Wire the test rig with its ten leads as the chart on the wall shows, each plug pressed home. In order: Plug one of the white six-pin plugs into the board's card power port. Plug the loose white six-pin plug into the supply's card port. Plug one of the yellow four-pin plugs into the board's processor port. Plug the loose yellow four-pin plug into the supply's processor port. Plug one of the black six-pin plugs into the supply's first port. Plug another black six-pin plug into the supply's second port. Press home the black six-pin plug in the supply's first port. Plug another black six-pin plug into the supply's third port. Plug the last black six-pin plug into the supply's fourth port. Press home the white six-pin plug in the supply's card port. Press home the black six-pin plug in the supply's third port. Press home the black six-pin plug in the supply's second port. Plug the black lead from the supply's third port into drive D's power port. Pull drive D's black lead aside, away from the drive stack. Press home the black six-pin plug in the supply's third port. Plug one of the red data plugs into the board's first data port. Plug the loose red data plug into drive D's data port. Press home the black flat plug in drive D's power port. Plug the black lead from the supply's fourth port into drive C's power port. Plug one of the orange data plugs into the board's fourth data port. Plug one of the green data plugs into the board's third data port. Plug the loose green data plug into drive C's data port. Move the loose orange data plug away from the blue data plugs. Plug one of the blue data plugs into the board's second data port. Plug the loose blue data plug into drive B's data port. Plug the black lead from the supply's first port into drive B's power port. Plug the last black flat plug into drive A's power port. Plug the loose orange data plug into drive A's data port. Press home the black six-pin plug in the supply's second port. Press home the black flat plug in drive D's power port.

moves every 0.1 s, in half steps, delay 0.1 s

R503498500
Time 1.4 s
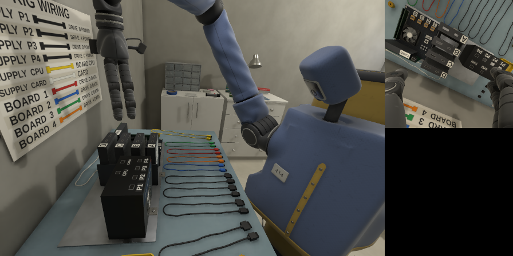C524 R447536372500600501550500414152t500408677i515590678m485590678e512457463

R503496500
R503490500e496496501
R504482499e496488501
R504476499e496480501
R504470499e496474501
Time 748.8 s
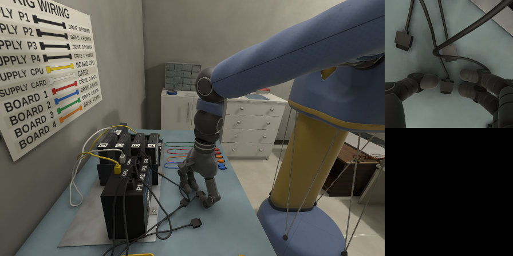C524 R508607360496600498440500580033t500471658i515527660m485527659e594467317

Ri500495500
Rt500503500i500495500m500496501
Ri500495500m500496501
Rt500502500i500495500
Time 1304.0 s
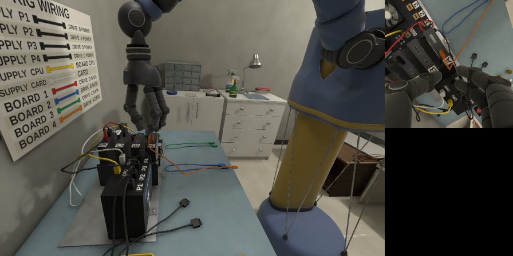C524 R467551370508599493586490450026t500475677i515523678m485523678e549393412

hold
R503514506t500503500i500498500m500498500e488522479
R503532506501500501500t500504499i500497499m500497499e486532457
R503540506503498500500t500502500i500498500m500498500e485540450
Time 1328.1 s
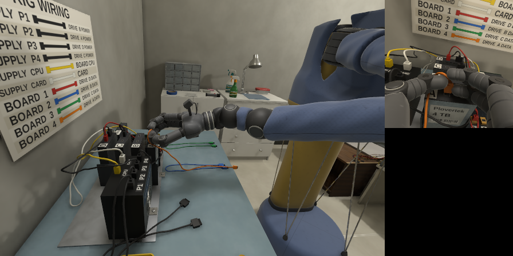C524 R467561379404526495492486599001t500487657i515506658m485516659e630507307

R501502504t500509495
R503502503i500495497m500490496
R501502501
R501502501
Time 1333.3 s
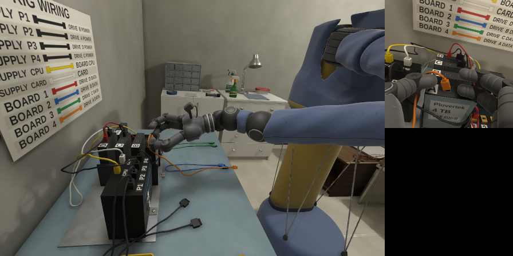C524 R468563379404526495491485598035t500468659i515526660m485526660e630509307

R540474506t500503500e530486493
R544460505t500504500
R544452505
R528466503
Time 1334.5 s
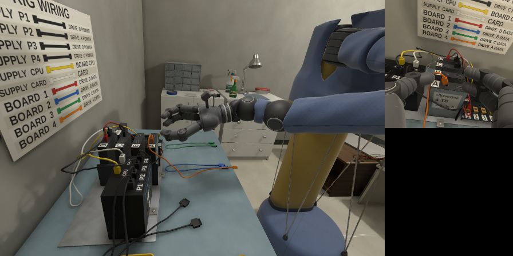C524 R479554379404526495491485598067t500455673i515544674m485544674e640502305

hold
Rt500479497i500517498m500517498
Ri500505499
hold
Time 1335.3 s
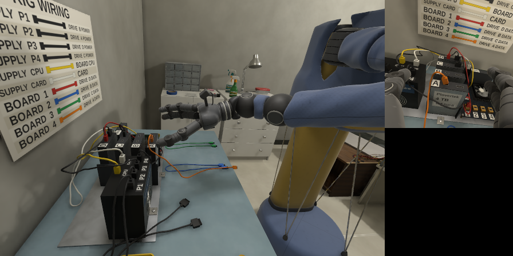C524 R479554379405532495489484598142t500417677i515582679m485582679e639498305

R507480496505492468500t500507499i500490499m500489499
R506480494505492468500t500506500i500489500m500489500
R506480494505492465500t500506500i500489500m500488500e425338537
R507478493506492463500t500506500i500488500m500488500e424344549
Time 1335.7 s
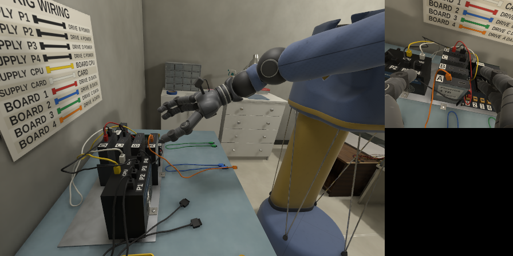C524 R480551377415552491481484597120t500426677i515569678m485568678e628466307

R506478492508490462500t500507500i500489500m500488500
R506478492509490461500t500508500i500488500m500488500
R506478494509490461500t500509500i500488500m500488500
R504478493510490462500t500509500i500488500m500488500
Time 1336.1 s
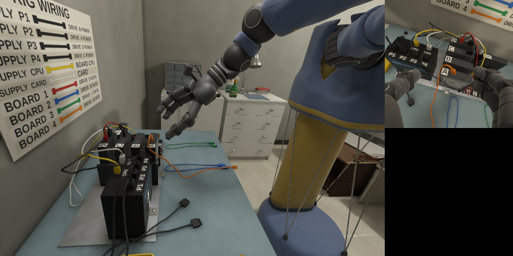C524 R482548375433573490470485594096t500435677i515554678m485553678e616438316

R503480494513488462500t500509500i500488500m500488500e453444540
R501482496515488463500t500509500i500488500m500488500e451458536
R500486497515488466500t500509500i500488500m500488500e450472532
R496488499516488468500t500511500i500488500m500488500
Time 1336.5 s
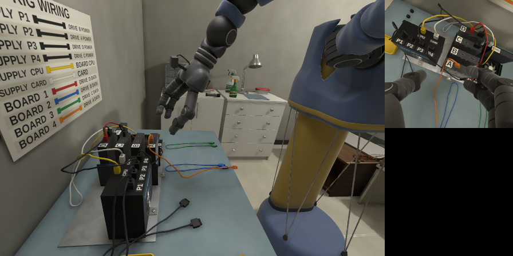C524 R483545373455589494459486590070t500447677i515540678m485539678e607425325

R493490498516486468500t500512500i500488500m500488500
R492492500517482469500t500512500i500488500m500489500
R489498503517480472500t500512500i500494500m500495500
R486502505517478475500t500512500i500496500m500496500
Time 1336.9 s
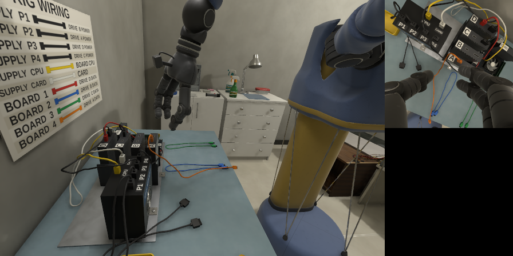C524 R482544373476597501445485582042t500461677i515525678m485525678e598422330

R480508511517476478500t500513500
R474514514516472482500t500502499i500497499m500497499
R470520515516470485500t500506498i500493498m500494498
R467522518514468486500t500503499i500498499m500498499
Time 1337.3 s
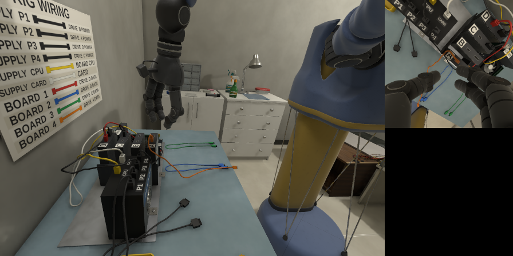C524 R477547375490599511428485568028t500472676i515522678m485522678e587428333

R467522518514468489500t500510498i500495499m500495499e450548509
R472520517514472492500t500513497i500493498m500492498
R486510511507484496500t500499501i500503501m500504501
R497500506501494499500
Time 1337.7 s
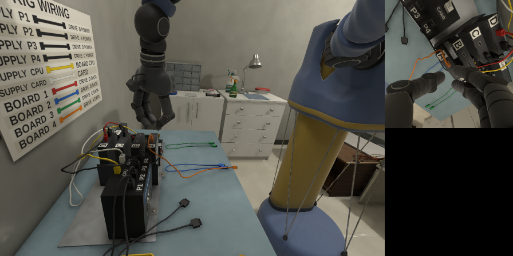C524 R470552378495598520414486549009t500483674i515515676m485515676e579437333

Rm500507502
Ri500503501
hold
hold
R503514500i500499500
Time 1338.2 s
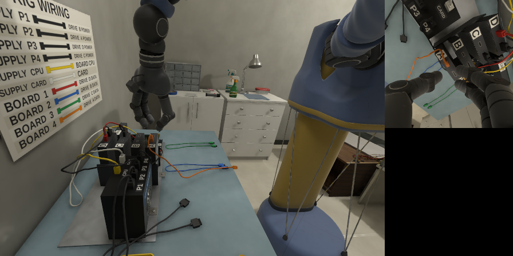C524 R470552378495598520414486548023t500476676i515522678m485522678e578438334

R504530499t500503499i500496499m500497499
R501530499t500502500i500499500m500498500
R501522499t500504499i500496499m500496499
R503516500t500500501i500501501m500500501
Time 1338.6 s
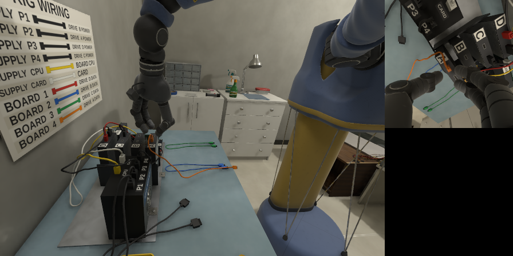C524 R470557378495598520414486548020t500478676i515520678m485521677e577441333

R504512501t500504499i500496499m500497499
R503506503t500499501i500501501m500501501
Ri500501500
hold
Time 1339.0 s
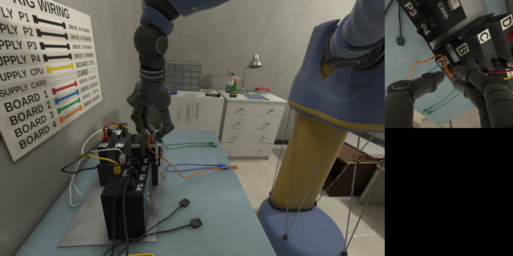C524 R470561377495598520414486548016t500480676i515518678m485519677e577443332

Rm500501500
Rt500504500i500496500m500495500
Rt500505500i500495500
Rt500505500i500495500m500494500
Rt500505500i500495500m500494500
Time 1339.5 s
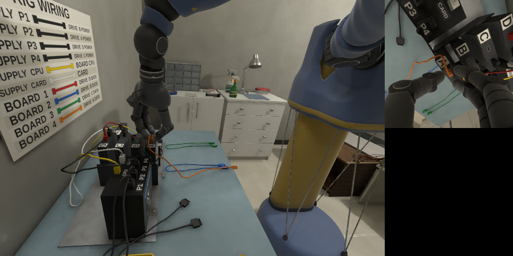C524 R470561378495598520414486548013t500481677i515517678m485517678e577443332

Rt500505500i500495500m500494500
Rt500505500i500495500m500494500
Rt500505500i500495500m500495500
Rt500501500i500499500m500499500
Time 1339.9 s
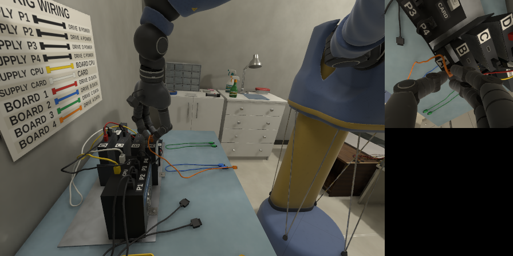C524 R470561378495598520414486548001t500487677i515512678m485510679e577443332

Rt500503498i500497498m500498498
Rt500507496i500494497m500495497
Rt500509496i500492497m500494497
Ri500492497m500495498
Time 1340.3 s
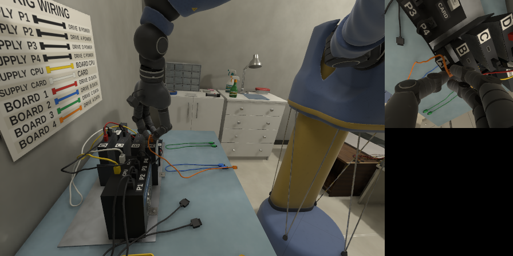C524 R470561378495598520414486548000t500490676i515511678m485506677e577443332

hold
Rt500507497
hold
hold
R503496506490500501500
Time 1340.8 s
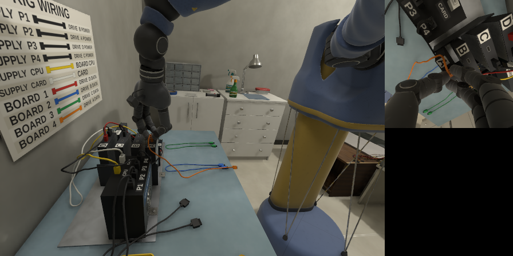C524 R470561377495598520414486548000t500491675i515511678m485504676e577443332

R504498510482500501500
R503498514476500501500
R503498514479500501500
R503498511491502503500
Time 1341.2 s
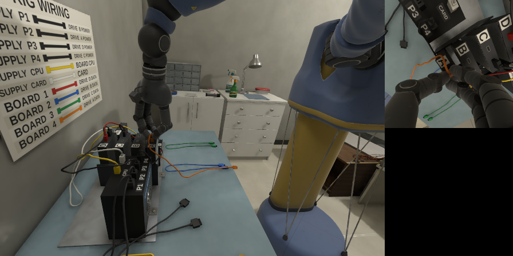C524 R470561378495599509414491550000t500491675i515511678m485504676e574439336

R504498507506502503500
R504498504514500503500e513522482
R503498506517500503500
R503498506517500503500
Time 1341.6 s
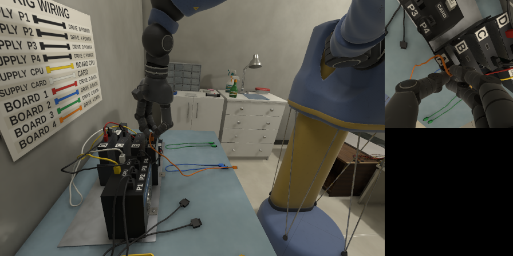C524 R470560380493599510414489550000t500491675i515510678m485504676e575439335

R503500509516500504500
hold
hold
R501500504
